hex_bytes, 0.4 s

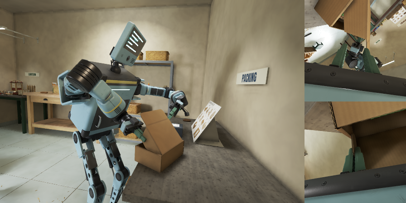R -23 265 670, 72 44 -54, 61 -2 79, 2. L 124 200 906, -51 40 -76, 23 -79 -57, 38. Base. Camera 391, 1 12 99, 100 -5 0

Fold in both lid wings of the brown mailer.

800800800800800800FFF71D9438BD4AD4DF511A6C800800800
